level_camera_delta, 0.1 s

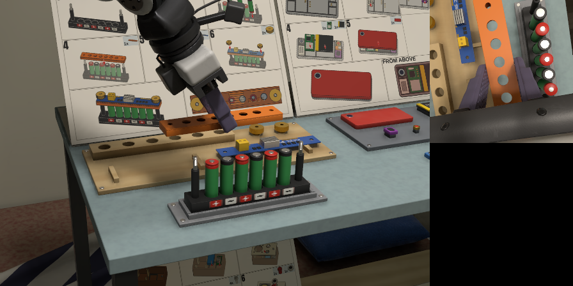R 14 326 814, 44 88 19, 39 0 -92, 34. Base. Camera 438, 1 41 91, 100 -1 0

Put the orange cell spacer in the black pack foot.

R526501487501503499466 B500500500
